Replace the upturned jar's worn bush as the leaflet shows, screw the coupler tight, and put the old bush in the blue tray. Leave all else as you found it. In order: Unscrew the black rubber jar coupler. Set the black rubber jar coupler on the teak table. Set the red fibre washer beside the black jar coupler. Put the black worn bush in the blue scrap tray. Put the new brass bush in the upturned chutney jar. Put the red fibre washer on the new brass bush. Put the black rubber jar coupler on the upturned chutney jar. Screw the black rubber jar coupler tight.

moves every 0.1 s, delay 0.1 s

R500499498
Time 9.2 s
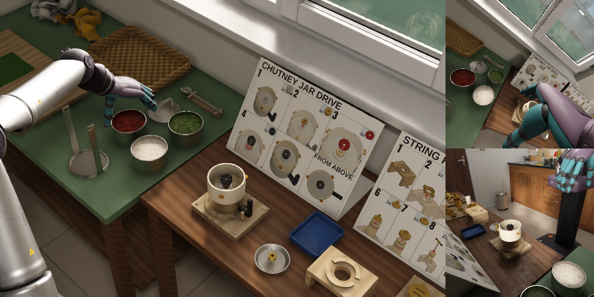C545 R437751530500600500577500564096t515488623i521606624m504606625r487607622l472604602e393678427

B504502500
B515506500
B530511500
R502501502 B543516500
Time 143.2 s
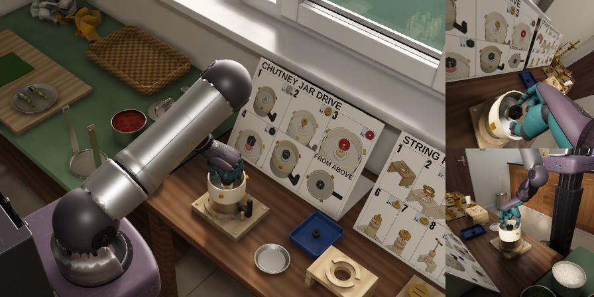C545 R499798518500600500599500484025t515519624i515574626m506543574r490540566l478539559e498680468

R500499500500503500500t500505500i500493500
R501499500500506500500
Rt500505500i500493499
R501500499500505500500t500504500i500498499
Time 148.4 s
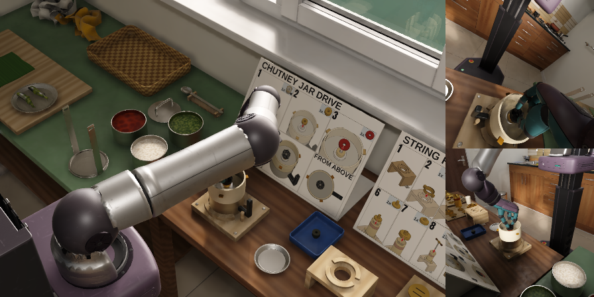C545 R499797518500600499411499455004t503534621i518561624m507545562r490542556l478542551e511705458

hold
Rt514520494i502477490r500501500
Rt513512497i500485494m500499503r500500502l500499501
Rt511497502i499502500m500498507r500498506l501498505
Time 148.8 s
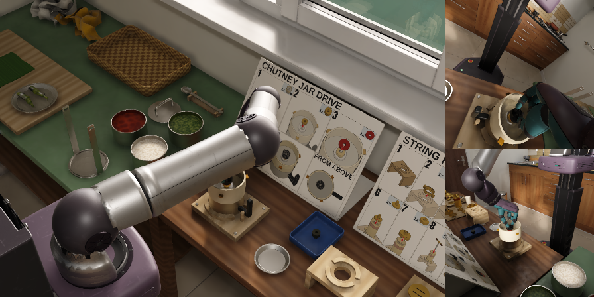C545 R499797518500600499411499455004t502534621i517560624m507545562r490543556l478542551e512705457

Rt512486503i498514501m500500508r500498508l500499506
Rt513483504i497516502m500500509r500499507l501498507
Rt512482504i497518502r500500505
R499502500500501500500t511489501i498510500r500500502
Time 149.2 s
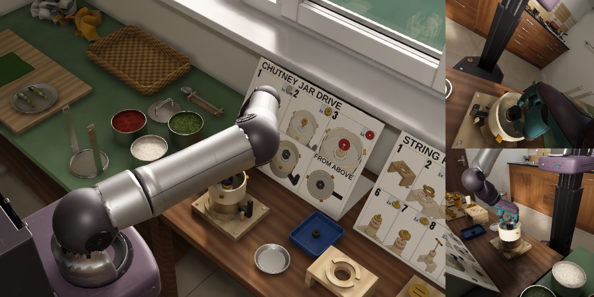C545 R499798519500600500410500456023t512521624i516574626m507544573r490541564l478539558e512705457

Rt502498500i499501500l500500501
R500499498t500502500i500497500
hold
hold
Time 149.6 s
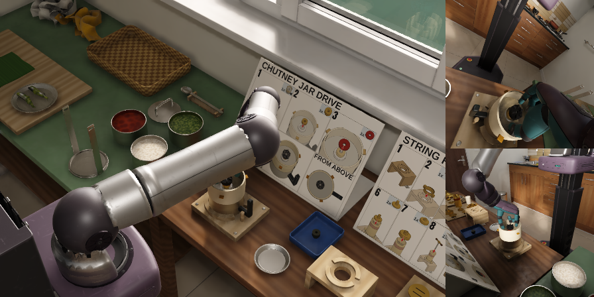C545 R499798519500600500410500456029t516517625i515577626m507544575r490541566l478539560e512705458

R500499499
R500497499
R500491499
R500484499500499500500
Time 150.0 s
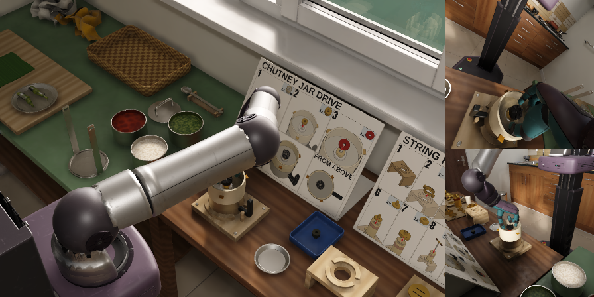C545 R499798519500600500410500456027t516518625i515576626m507544575r490541566l478539560e512705457

R500475499500497500500
R499468498500492500500
R496458493500481500500
R492452485500469500500
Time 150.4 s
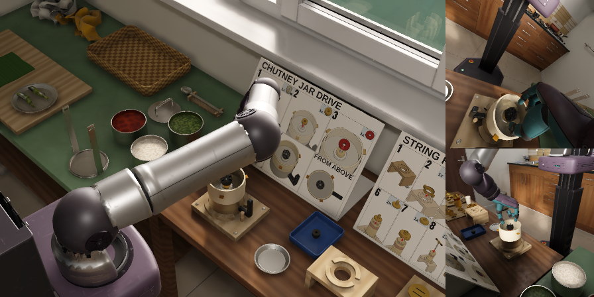C545 R499790519500600500412500452027t516518625i515576626m507544575r490541566l478539560e512701457

R485452475500456500500
R481458468500449500500
R481467467500451500500
R484476471499459500500
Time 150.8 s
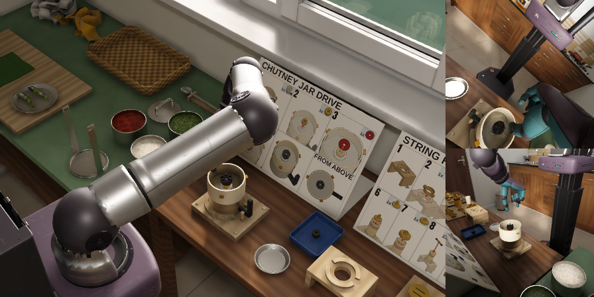C545 R495776512500600501442501419027t515518625i515576626m507544575r490541566l478539560e510690456

R490485480499474500500
R494492489499486500500
hold
hold
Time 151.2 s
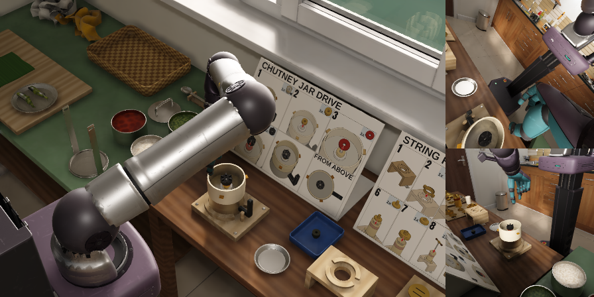C545 R491771506500600500468500405027t515518625i515576626m507544575r490541566l478539560e508682455

hold
hold
hold
hold
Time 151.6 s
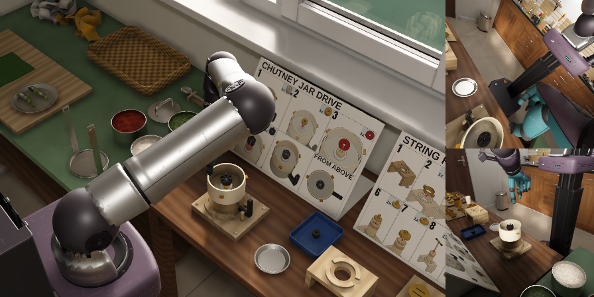C545 R491771506500600500469500405027t515518625i515576626m507544575r490541566l478539560e508682455

hold
hold
hold
hold
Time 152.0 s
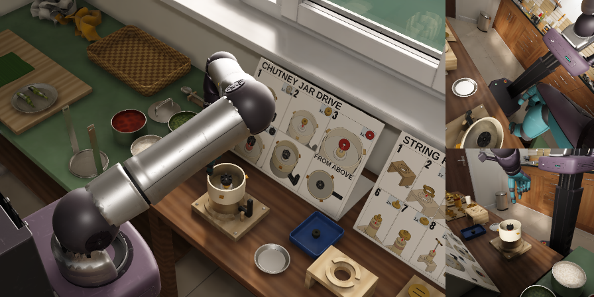C545 R491771506500600500469500405027t515518625i515576626m507544575r490541566l478539560e508682455

hold
hold
hold
hold
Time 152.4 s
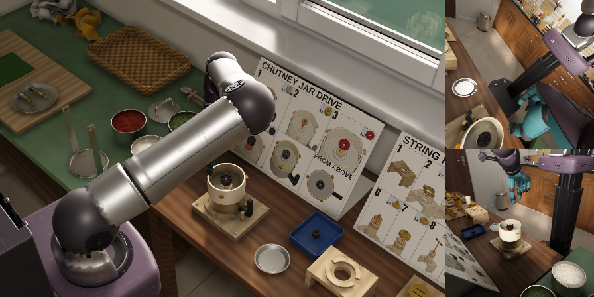C545 R491771506500600500469500405027t515518625i515576626m507544575r490541566l478539560e508682455

hold
hold
hold
hold
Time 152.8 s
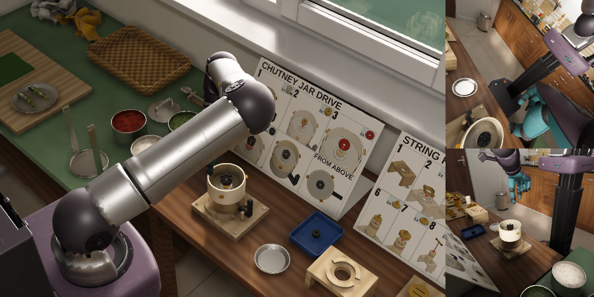C545 R491771506500600500469500405027t515518625i515576626m507544575r490541566l478539560e508682455

done
